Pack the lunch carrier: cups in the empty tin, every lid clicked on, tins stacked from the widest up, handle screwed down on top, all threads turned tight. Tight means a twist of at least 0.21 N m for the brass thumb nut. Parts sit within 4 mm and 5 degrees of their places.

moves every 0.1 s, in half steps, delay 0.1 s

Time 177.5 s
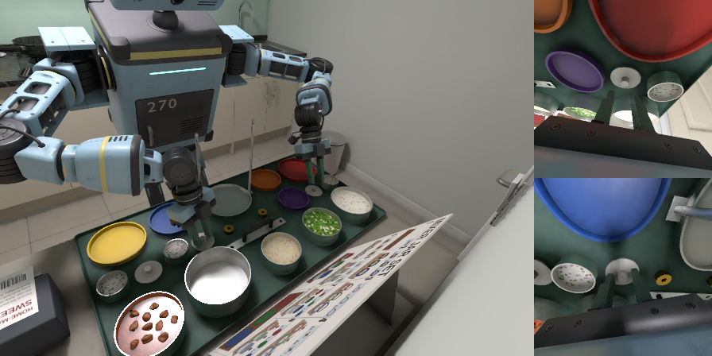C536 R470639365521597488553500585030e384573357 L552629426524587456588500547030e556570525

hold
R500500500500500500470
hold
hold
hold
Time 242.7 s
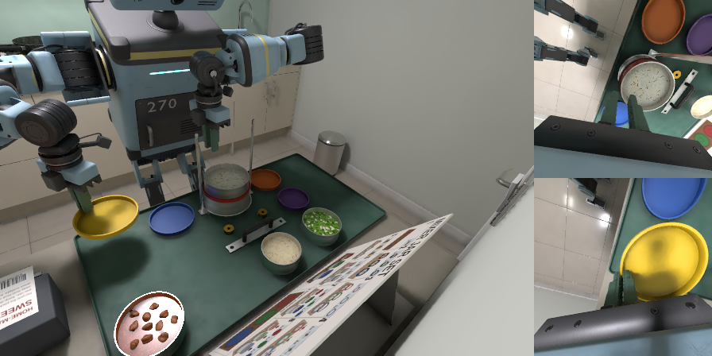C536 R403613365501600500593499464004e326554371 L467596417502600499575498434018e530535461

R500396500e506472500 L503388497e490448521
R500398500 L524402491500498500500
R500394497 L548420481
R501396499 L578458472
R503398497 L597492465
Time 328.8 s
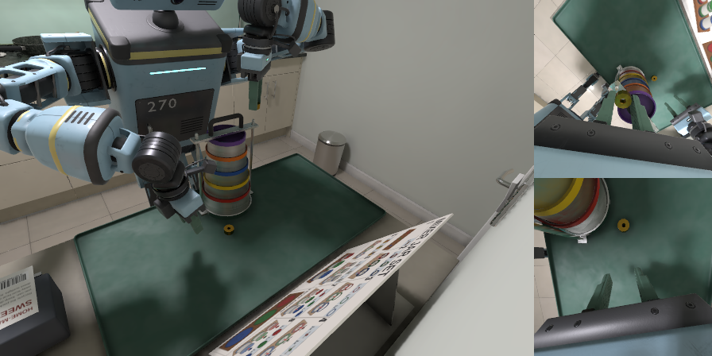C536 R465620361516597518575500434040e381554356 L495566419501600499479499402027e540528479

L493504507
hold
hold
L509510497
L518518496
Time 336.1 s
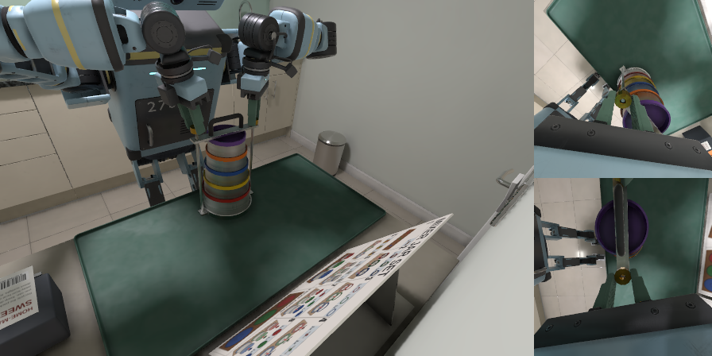C536 R464574393516597518575500434027e382529363 L496577420500600500479500402027e544534481

R500518500
R500512500
hold
hold
L500500500
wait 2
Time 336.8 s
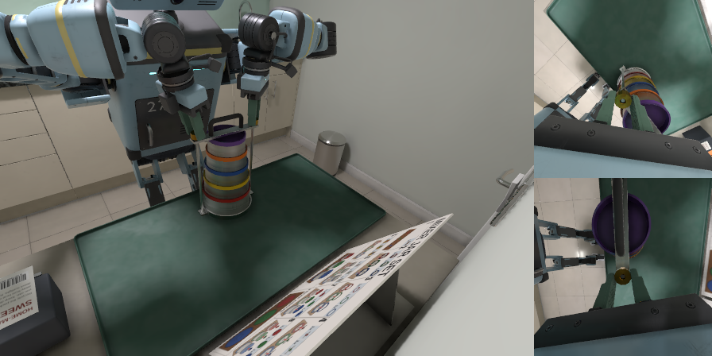C536 R464577393516597519575500434027e382530362 L496577420500600500480500402027e544534481

hold
R501500501500500500510 L501500501500500500510
R501500501500500500507 L500500500500500500507
L500500500
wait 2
R499500499493498504500 L500500500500490500500
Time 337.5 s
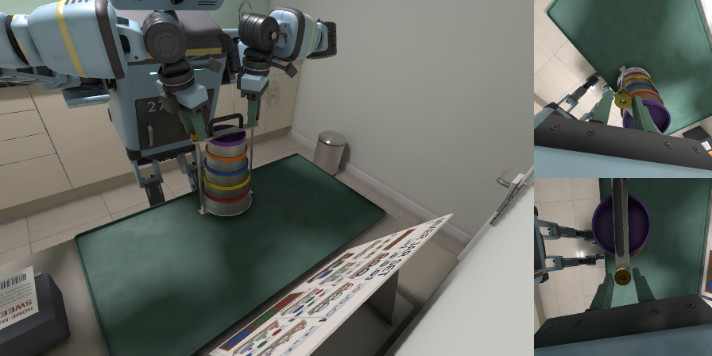C536 R464577394516597519575500434034e382530362 L496577420500600500480500402034e544534481

R499500499487492510500 L501498501500478500500
R500500500481488515500 L501498501500470500500
R499502499478488518500 L500500500500466500500
R499502499480490514500 L500500500500464500500
R499500499484492510500 L499498499500462500500
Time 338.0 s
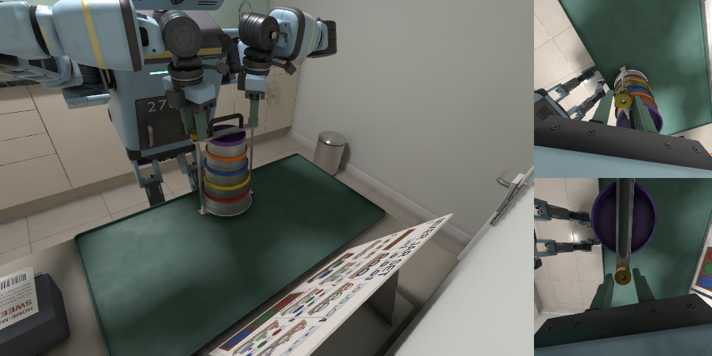C536 R464577393504600505580500440034e388527365 L496577421500600500503500400034e544534481

R499500499491494506500 L499498499500462500500e497486506
L499500499500464500500
L499500501500464500500
R501498501500500500500 L500498500500462500500
L500500500500462500500
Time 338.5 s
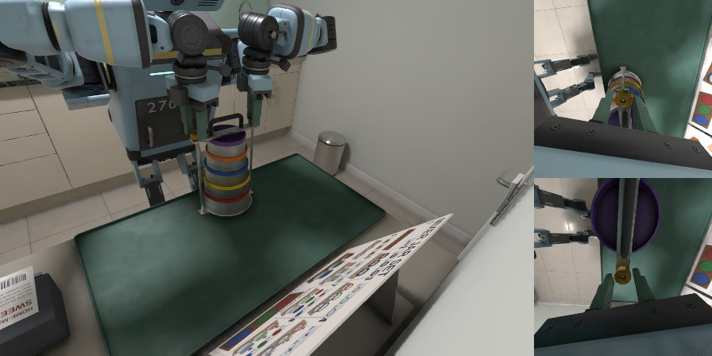C536 R464577393500600500582500443034e391525366 L496577421500600500537500407034e543531482

L500500500500464500500
L500500500500470500500
L500498500500474500500e497490503
L500498500500460500500
R500500500500498500500 L500500500500436500500e491480503
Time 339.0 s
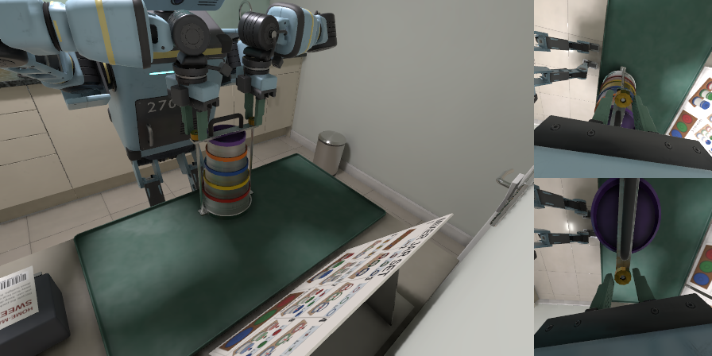C536 R464577393500600500582500443034e392525366 L496577420500600500564500423034e542529482

R499502501500464500500 L499502501500414500500
R500500500500422500500e503514494 L500498500500402500500e491474508
R500500500500398500500 L500498500500396500500
R500498500500394500500 L500500500500392500500e489472508
R500500500500392500500 L500502500500392500500
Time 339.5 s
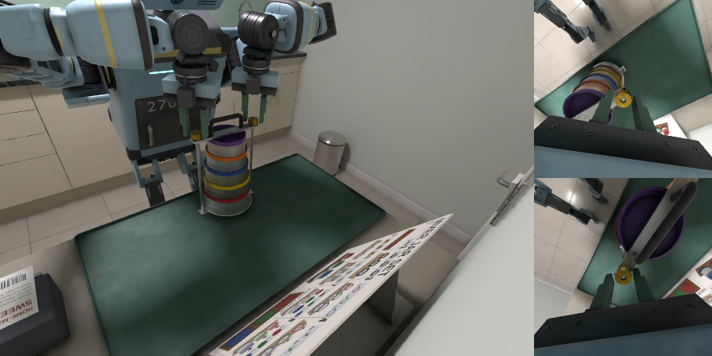C536 R464577393501600500600499497034e392527365 L496577421500600500600500497034e540523484

R500500500500392500500e507522493 L500500500500392500500e487472510
R500500500499392501500 L500500500499392501500
R500500500499394501500 L500498500499394501500e484470510
R500500500500394500500 L500498500500394500500
R500500500501392501500e506518494 L500498500500392500500e480468508
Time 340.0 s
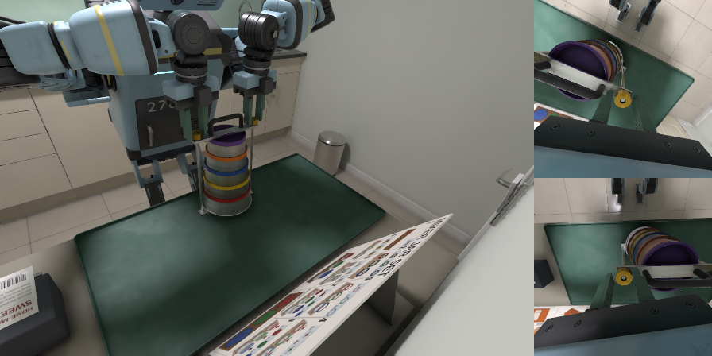C536 R464577393500600500557500582034e394534363 L496577420500600500557500582034e537516486

R500500500501392501500 L500502500500392500500
R500500500500396500500 L501500501500396500500e477468508
R500500500500428500500 L501500501500430500500
R500500500500470500500 L500498500500470500500
hold
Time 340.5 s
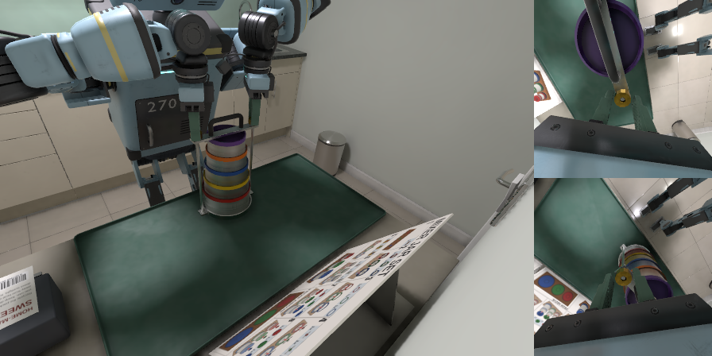C536 R464577393500600501479499598034e395539362 L495577421500600500479500598034e531508488

hold
R501500501 L501500499
R504500501500500500485 L501500499500502500485e510510499
hold
hold
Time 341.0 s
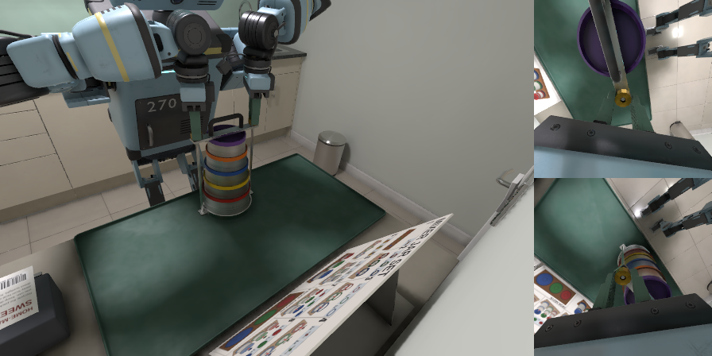C536 R464577394500600501478499598027e396539362 L496577420500600500478500598026e532509488

hold
R503500500500508500500 L500502500500508500500
R503502500500546500500 L500502500500546500490
R503502500500588500500e494484503 L500502500500588500500
R503502500499610499500 L500502500500608500500
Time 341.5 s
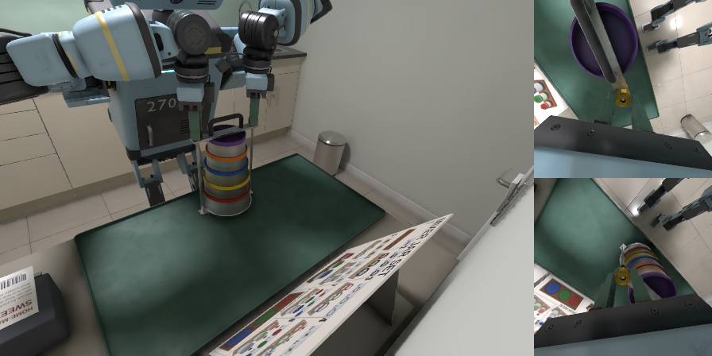C536 R464577394500600500501500600027e396538362 L496577420500600500501500600026e534511487

R500502500499614499500e491476506 L500502500500612500500e519530493
R500502500500614500490 L500502500500612500500
R499502501500612500500 L500502500500614500500
R500502503500612500500e493474507 L500502500500612500500e514530492
R500502503500612500500 L500502500500612500500
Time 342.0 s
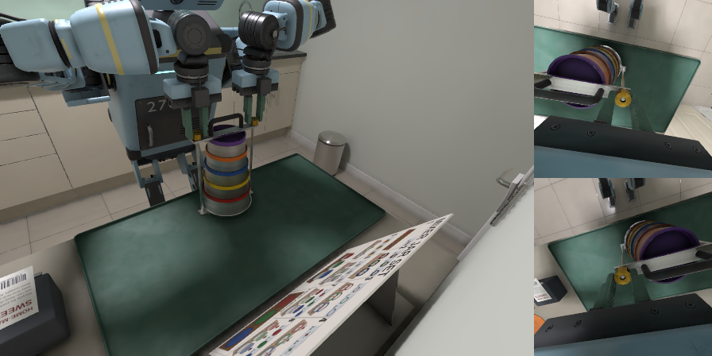C536 R464577393500600500587500550026e394533363 L496577420500600500587500550026e539520485

R500502503500612500500 L500502500500612500500e510526490
R501502501500612500500 L500502500500612500500
R503502503499612499500e494472511 L500502500500612500500
R503502503499612499500 L500502500500612500500e509526492
R503502503499612499500 L500504500500614500500
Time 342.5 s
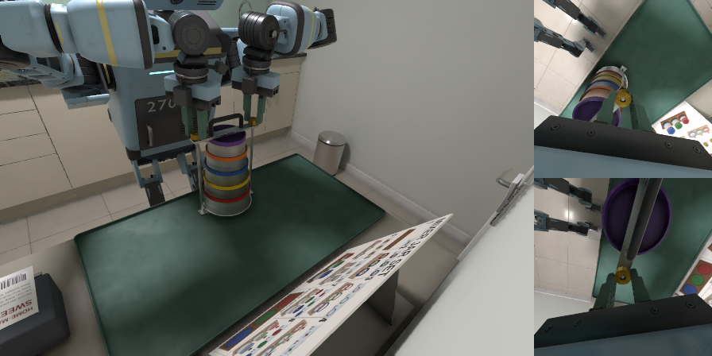C536 R464577393500600500587500450026e392526366 L496577420500600500587500451026e542527483

R503502503500612497500 L500504500500614500500e504522490
R504502501500612497500e497474514 L500504500500612500500
R504502501500612500500 L500504500500612500500
R504502501500612500500e498468518 L500504500500612500500
R503502500499614499500 L500504500500612500500
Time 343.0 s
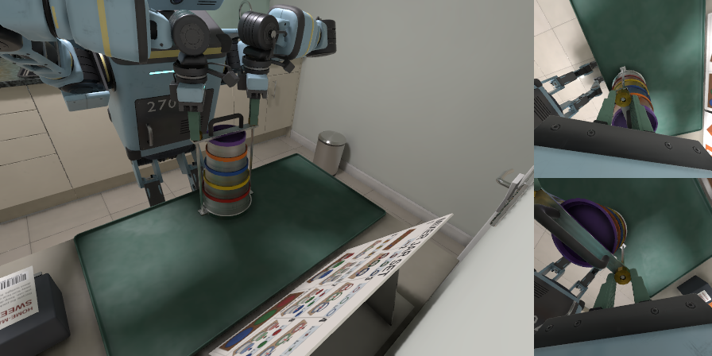C536 R464577394499600500501500400026e391518369 L496577420500600500502500400026e543533481

R504502499499614499500 L500504500500612500500
R504502499499612499500e500466525 L500504500500612500500e503520492
R503502497497612500500 L500504500500614500500
R503502497497612500500 L499504499500614500500
R503504497497612500500 L499504499500612500500e502520493
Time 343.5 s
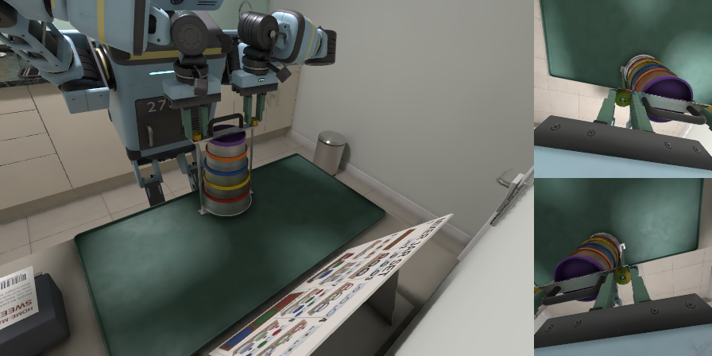C536 R464577394500600501414500449026e390510375 L496577421500600500414500448026e544539479

R501504496499612501500 L499504499500612500500
R501504496499612501500e505462537 L499504499500612500500
R500504497499606501510 L499504499500606500510
R499504496499566501508 L499504499500568500508
R499502496499524501500
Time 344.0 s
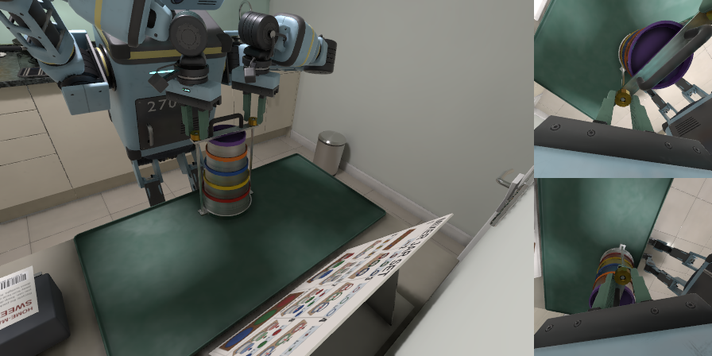C536 R464578394500600501410500543034e391501384 L496577421500600500409500542033e545545477

hold
R501500501500492500500 L500498500500492500500
R501500504500452500500e498542458 L500498500500454500500e498470510
R501500501500412500500e496580424 L500500500500412500500e500452517
R499500496500392500500 L501500499500392500500
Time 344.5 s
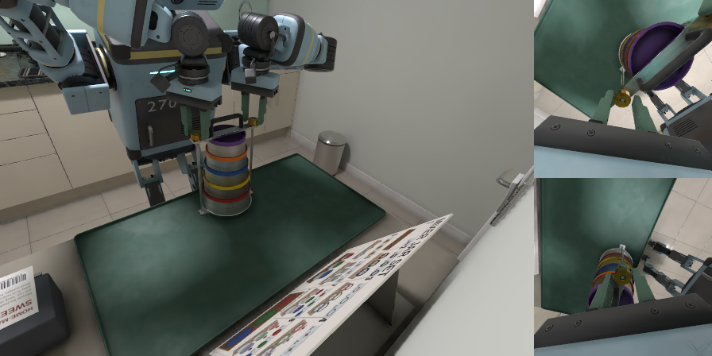C536 R464578394499600500403499525034e391503381 L496577420500600500403500525034e545543477

R500500497500388500500 L500500500500388500500e498476510
R501500501500388500500 L501500501500388500500
R501500501500388500500 L501500501500388500500e498478510
R500500500501388499500 L500500500500388500500
R500502500503388500500 L500500500500388500500e497476508
